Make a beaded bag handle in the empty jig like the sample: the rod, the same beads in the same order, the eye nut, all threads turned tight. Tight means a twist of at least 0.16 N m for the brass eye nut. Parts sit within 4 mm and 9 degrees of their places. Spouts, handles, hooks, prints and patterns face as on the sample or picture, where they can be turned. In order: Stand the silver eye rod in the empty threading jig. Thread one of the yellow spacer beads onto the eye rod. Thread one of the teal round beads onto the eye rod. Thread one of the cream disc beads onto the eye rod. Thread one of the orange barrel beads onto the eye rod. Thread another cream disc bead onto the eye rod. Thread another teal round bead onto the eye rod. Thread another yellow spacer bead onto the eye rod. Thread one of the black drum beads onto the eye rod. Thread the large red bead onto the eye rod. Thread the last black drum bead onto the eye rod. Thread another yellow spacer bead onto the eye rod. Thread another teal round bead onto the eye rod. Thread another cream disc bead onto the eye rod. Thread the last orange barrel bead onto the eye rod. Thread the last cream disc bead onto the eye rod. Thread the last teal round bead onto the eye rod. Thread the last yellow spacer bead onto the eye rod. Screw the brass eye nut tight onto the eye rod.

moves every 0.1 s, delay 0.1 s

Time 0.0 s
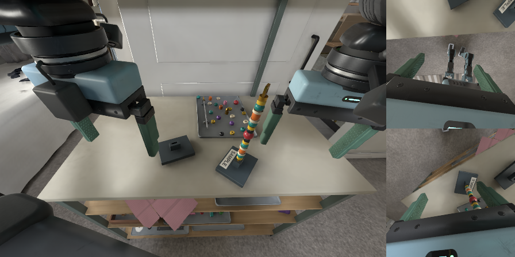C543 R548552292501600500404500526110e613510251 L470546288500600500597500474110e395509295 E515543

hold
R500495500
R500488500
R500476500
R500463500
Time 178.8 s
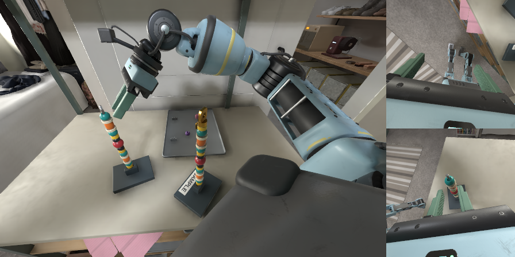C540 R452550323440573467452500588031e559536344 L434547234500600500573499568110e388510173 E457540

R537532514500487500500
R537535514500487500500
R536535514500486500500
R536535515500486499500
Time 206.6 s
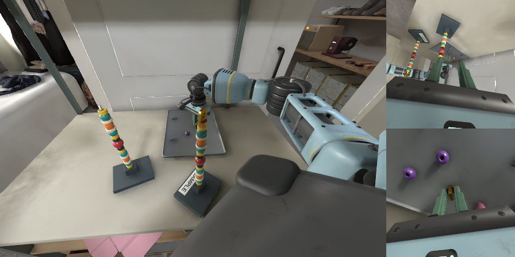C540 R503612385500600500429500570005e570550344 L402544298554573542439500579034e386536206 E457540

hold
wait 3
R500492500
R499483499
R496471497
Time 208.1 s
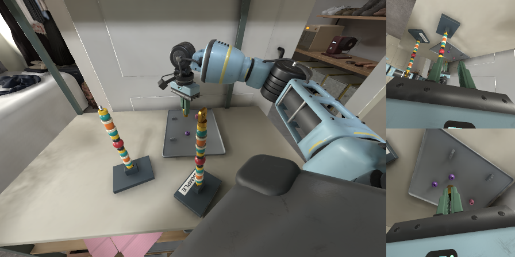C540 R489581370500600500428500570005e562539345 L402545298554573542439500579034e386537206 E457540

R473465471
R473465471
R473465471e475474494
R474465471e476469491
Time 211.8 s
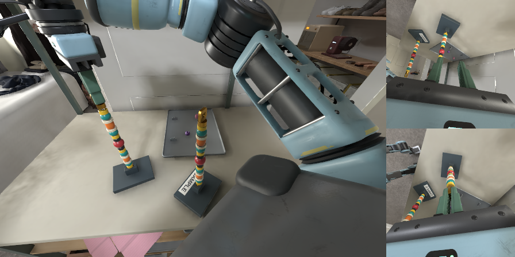C540 R445540320499600500428500570005e520509327 L402544298554573542439500579034e386537206 E457540

hold
hold
hold
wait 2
R499500500500522499500
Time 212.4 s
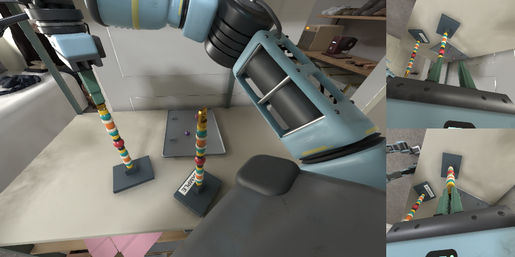C540 R445540320499600500429500570005e520509327 L402544298554573542439500579034e386537206 E457540

R498500499500544499500
R499500499500552499500
R500500500500550500500
R500500500500538500500
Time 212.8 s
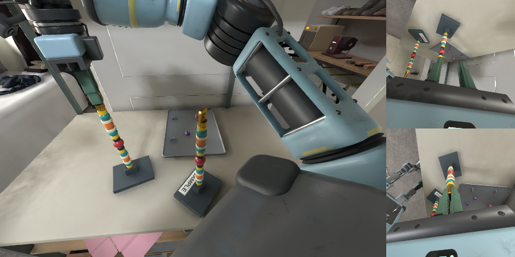C540 R445540319500600500472500596005e519507326 L402544298554573542439500579034e386537206 E457540

R500500500500526500500e502494497
R500500500500519500500
R500500500500517500500
R500500500500517500500
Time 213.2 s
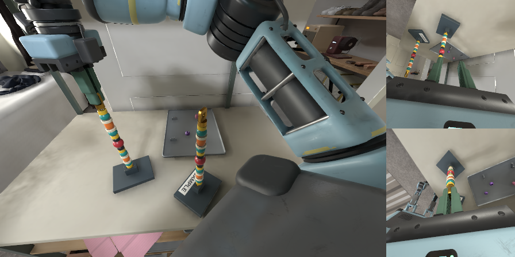C540 R445540319500600500516500599005e520505325 L402544298554573542439500579034e386537206 E457540

R500500500500520500500
R500500500500532500500
R500500500500545500500
R500500500500551500500e502489494
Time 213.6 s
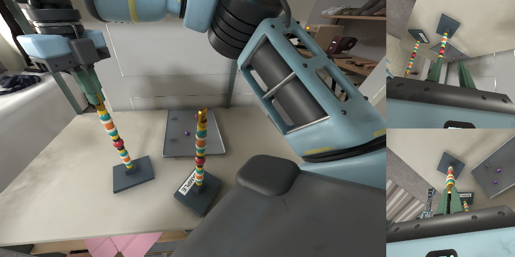C540 R444540319500600500549500587005e521503324 L402544298554573542439500579034e386537206 E457540

R500500500500553499500
R500500500500553499500
R501501500500552499500
R501501500500553499500
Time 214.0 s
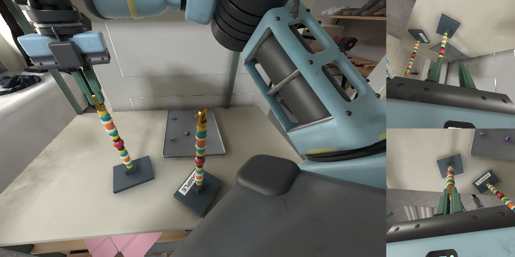C540 R444541320500600501596500529005e521499322 L402545298554573542439500579034e386537206 E457540

R501501500499553499500e501489491
R501501500499553499500
R500501499499553499500
R500501499499553499500
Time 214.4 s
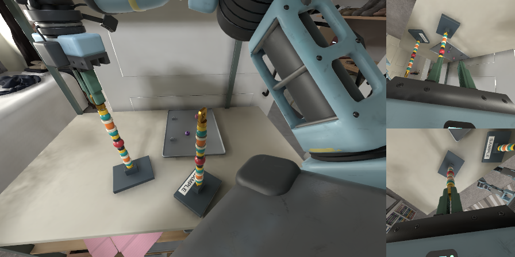C540 R445541320500600501583501444005e522494318 L402545298554573542439500579034e386537206 E457540

R500501499499549499500
R500501500499531499500
R500501500499511499500
hold
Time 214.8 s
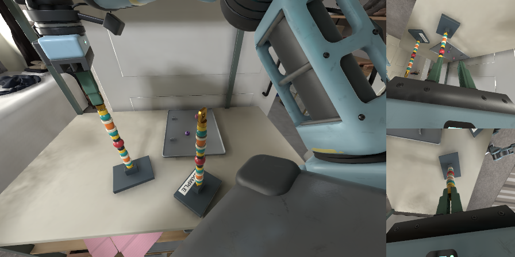C540 R444541320500600501541501409005e522492315 L402545298554573542439500579034e386537206 E457540

hold
R501501499499500500528
hold
hold
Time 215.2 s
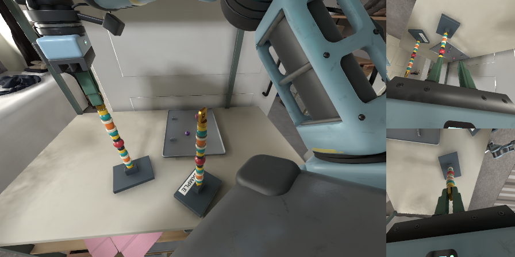C540 R445541319500600500539500408024e522492315 L402545298554573542439500579034e386537206 E457540

hold
hold
hold
R500500500500488500500e499506505
R500500500500467500500
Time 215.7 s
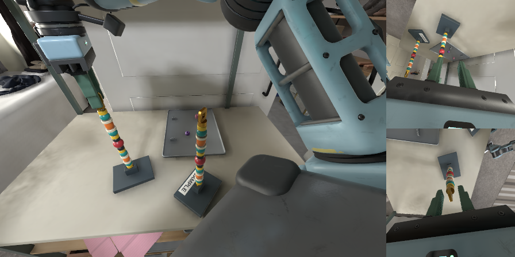C540 R445541319500600500541500409033e522493316 L402545298554573542439500579034e386537206 E457540

R500500501500451500500
R500499501500446500500
R499500500500446501500
R500500500500446501500
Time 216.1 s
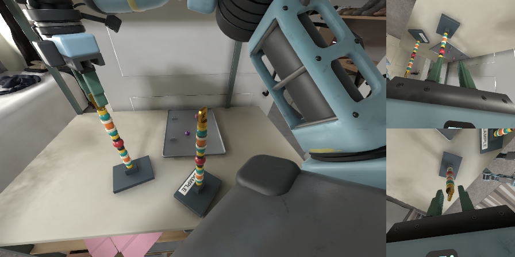C540 R445541319501600500586499448033e522496319 L402544298554573542439500579034e386536206 E457540

R500500500500446501500
R500500500500445501500
R500500500501446500500
R500500500501447500500e498505503
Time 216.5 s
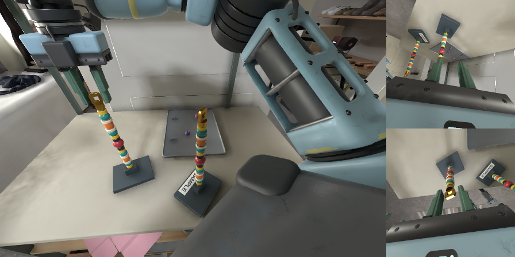C540 R445540319500600500597500526033e521501323 L402544298554573542439500579034e386536206 E457540

R500500500500448500500
R500501500500447500500e499505503
R500501501500446501500
R500500500500446501500
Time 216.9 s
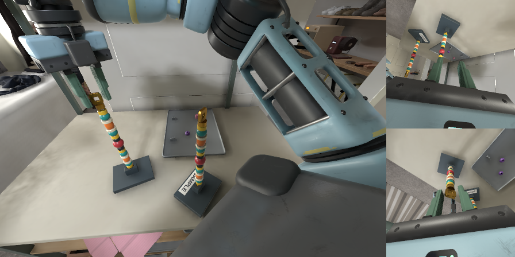C540 R445541319500600500550499587033e520504324 L402544298554573542439500579034e386537206 E457540

R500500500500445500500
R499500500500445500500
R500500500500446500500e497505502
R500500500500446500500
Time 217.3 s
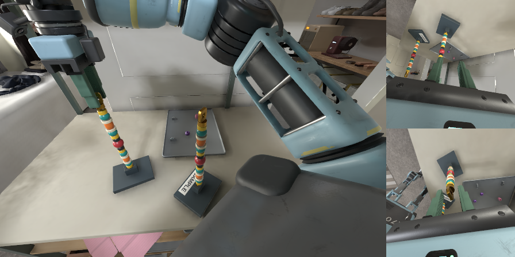C540 R445541320500600500472500596033e519508326 L402544298554573542439500579034e386537206 E457540

R500500500500446500500
R500500500500445500500
R500500500500445500500
R500500500500445500500e500503501
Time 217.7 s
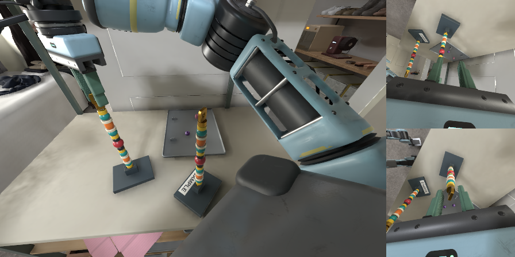C540 R445541320500600500411500546033e518511327 L402544298554573542439500579034e386537206 E457540

R500500500500446500500
R500500500500445500500e502495498
R500501500500446500500
R500499500500446501500
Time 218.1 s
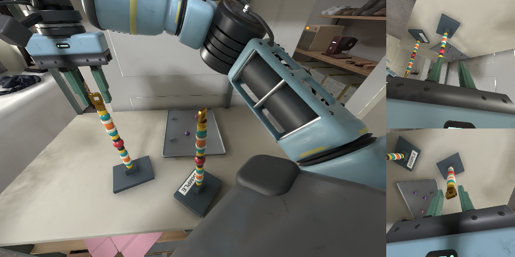C540 R445541320500600500405500468033e518511328 L402544298554573542439500579034e386537206 E457540

R500500500500446500500e499506502
R500500500500445500500
R500500500500455500500
R500500500500477500500
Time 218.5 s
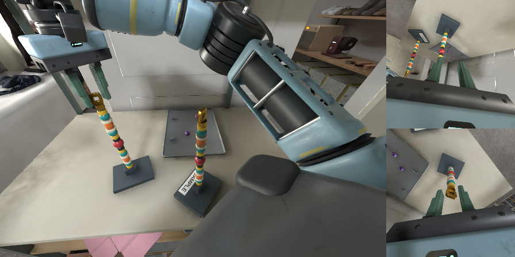C540 R445541319500600500458500409033e517513328 L402544298554573542439500579034e386537206 E457540

hold
hold
R500501500500500500467
hold
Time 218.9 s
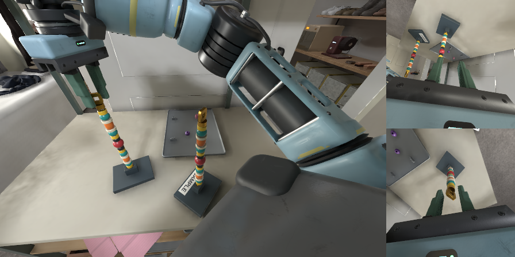C540 R445541319500600500477500403033e517514328 L402545298554573542439500579034e386537206 E457540

hold
hold
hold
hold
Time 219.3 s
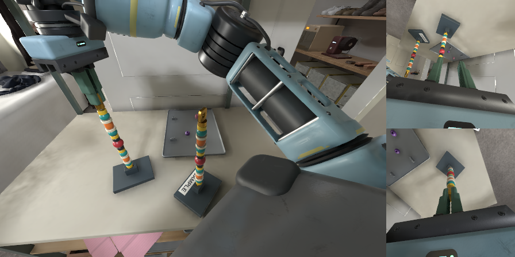C540 R445541319500600500478500403005e517514329 L402545298554573542439500579034e386537206 E457540

R500500500500511500500e503490497
R500500500500533500500e505484495
R500500500500549500500
R500500500500555499500
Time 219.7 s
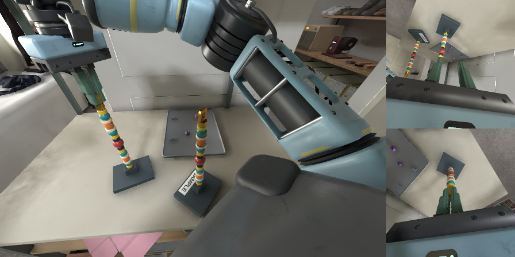C540 R445541319500600500448500415005e518511328 L402544298554573542439500579034e386537206 E457540

R500500500500556499500e503491496
R500500500500557500500
R500500500500557500500
R500500500499556500500
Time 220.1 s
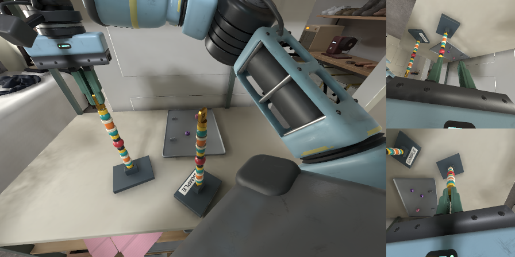C540 R444541320500600500402500480005e520507326 L402545298554573542439500579034e386537206 E457540

R500500500499556500500e503490495
R500500500500555499500
R500500499500554499500
R500500500500555500500
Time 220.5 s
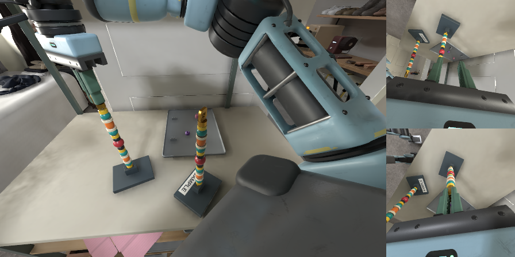C540 R444541319500600500419500558005e521503324 L402544298554573542439500579034e386536206 E457540

R501500500499556500500
R501500500499556500500
R500500500500556499500
R500501499500556499500
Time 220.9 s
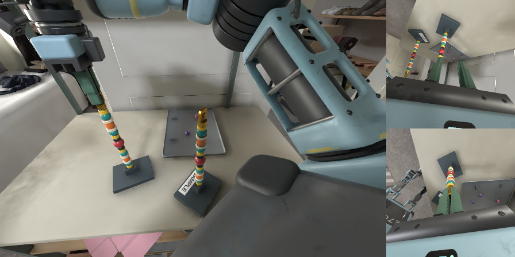C540 R445541320499600500487499599005e522500322 L402544298554573542439500579034e386536206 E457540

R500501499499556499500e501489492
R501501500499556499500
R500501500499556499500
R500501499499557499500
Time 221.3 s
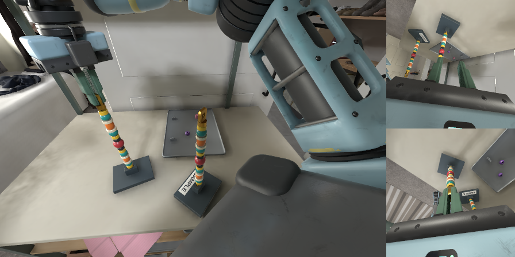C540 R444541320499600501565500576005e522496319 L402545298554573542439500579034e386537206 E457540

R500501499499557499500
R501501499499556499500e500488488
R501501500499556499500
R500501499499554499500
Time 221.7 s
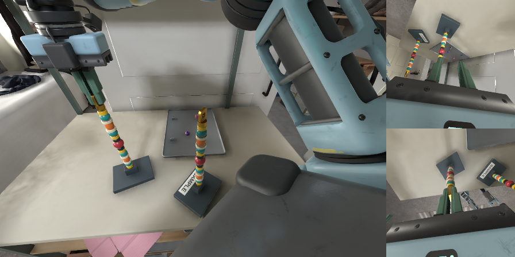C540 R445541320500600501600500503005e522491315 L402545298554573542439500579034e386537206 E457540

R500501499499552499500e498497495
R500501499499551499500e499501500
R500501500499551499500
R500501500499553499500
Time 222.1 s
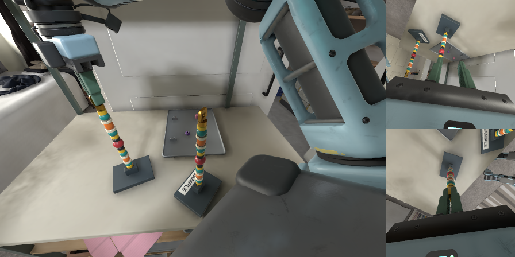C540 R445541320500600501574501433005e522489312 L402544298554573542439500579034e386537206 E457540

R500501499499553499500
R500501499499535500500
R500501500499514500500
hold
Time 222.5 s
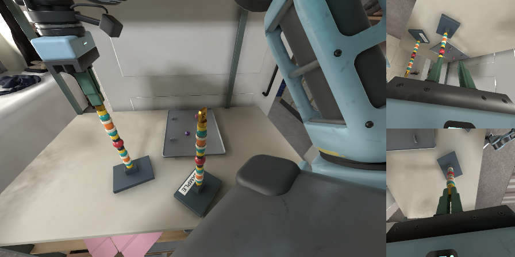C540 R445541320500600501523501403005e521486309 L402544298554573542439500579034e386537206 E457540

R500501500
R500501500499499500528
hold
hold
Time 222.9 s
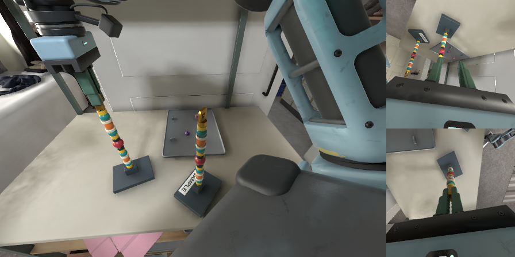C540 R445541320500600500522500402021e521486308 L402544298554573542439500579034e386537206 E457540

hold
R500499500500497500500
R500500499500479500500e501510513
R500500500500458500500
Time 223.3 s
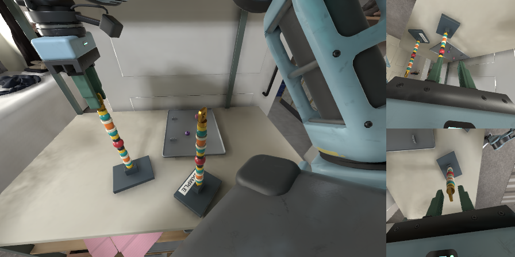C540 R445541319500600500527500404033e521486309 L402544298554573542439500579034e386537206 E457540

R500500502500447501500
R500499501500445501500
R500500499500445500500
R500500499500445500500
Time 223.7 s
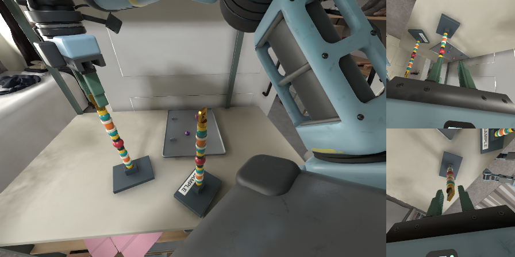C540 R445541320500600500586500449033e522492316 L402544298554573542439500579034e386537206 E457540

R500500500500445501500
R500500501500445501500
R500501500500444501500
R500500500500445501500
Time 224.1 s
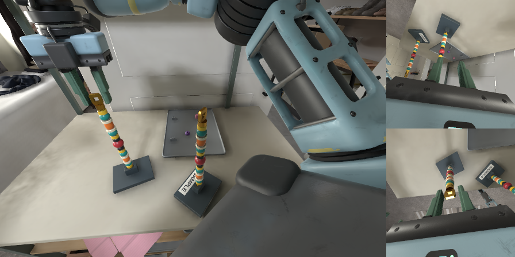C540 R445541320500600500596500528033e522497320 L402544298554573542439500579034e386537206 E457540

R500500500500445500500e499508505
R500500500501445500500
R499500500500444501500
R500500500500444501500
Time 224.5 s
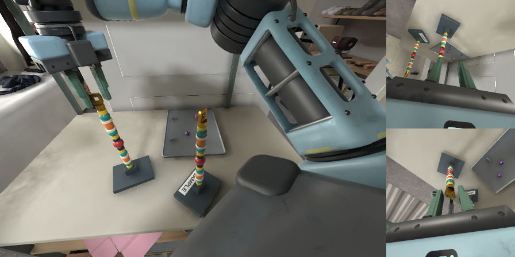C540 R445541319500600501545500589033e521501323 L402544298554573542439500579034e386537206 E457540

R500500500500445500500
R500500500500445500500e498507503
R500501500500445500500
R500500500500445501500
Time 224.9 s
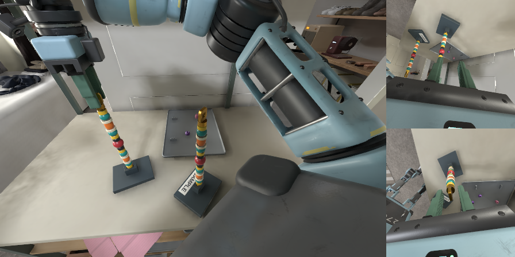C540 R445541319500600500466500594033e520505325 L402544298554573542439500579034e386536206 E457540

R500500500500444500500
R500500500500444500500
R499500500500445500500e498506502
R500500500500445500500
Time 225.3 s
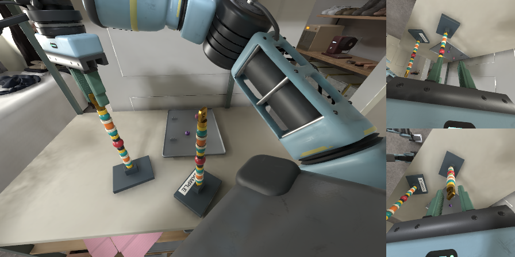C540 R445541319500600500408500538033e519509327 L402544298554573542439500579034e386536206 E457540

R500500500500445501500
R500501500500444500500
R500500500500445500500
R500500499500445500500e498502500
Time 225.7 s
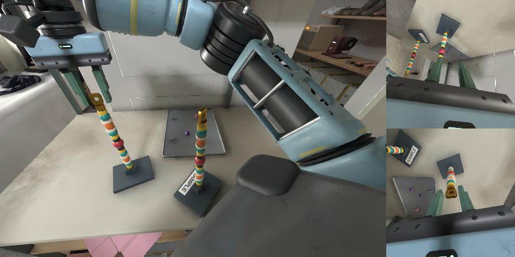C540 R445541319500600500414500450033e517513328 L402545298554573542439500579034e386537206 E457540

R500500500500445500500e502495498
R500499500500447500500
R500499500500465500500
R500501500500487500500
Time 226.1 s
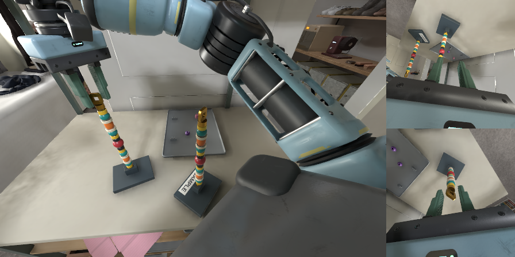C540 R445541319500600500466500406033e517513328 L402544298554573542439500579034e386536206 E457540

hold
R500500500500500500467
hold
hold
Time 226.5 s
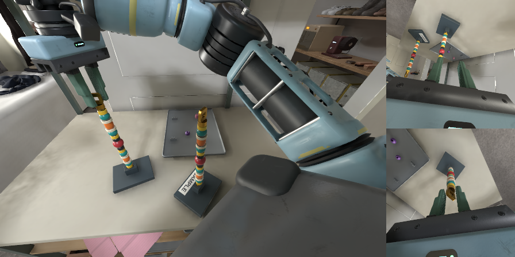C540 R445541319500600500468500405009e517513328 L402544298554573542439500579034e386536206 E457540

hold
R500500500500503500500e502496499
R500500500500521500500e506487496
R500500500500542500500
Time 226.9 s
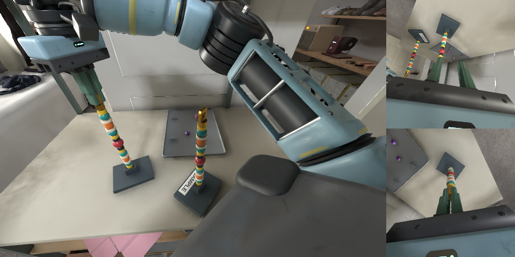C540 R445541319500600500463500407005e517512328 L402544298554573542439500579034e386536206 E457540

R500500500500553500500e505488496
R500500501500556500500
R500500501500556500500
R500500500500556500500
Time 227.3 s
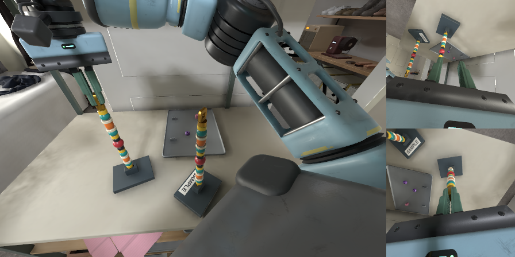C540 R444541320500600499405500469005e520507326 L402545298554573542439500579034e386537206 E457540

R500501500500556499500e503490495
R500501500500556499500
R500501500500555499500
R501501500500555499500
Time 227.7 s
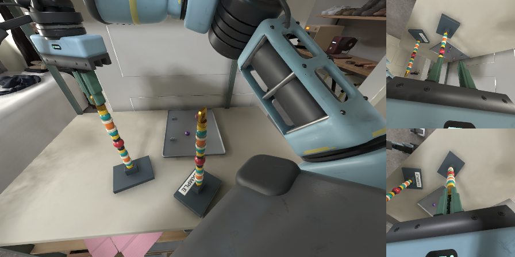C540 R444541320499600500408500540005e521504325 L402545298554573542439500579034e386537206 E457540

R501501500500555499500
R501501500500555499500
R500501500500556499500
R500501500500557499500
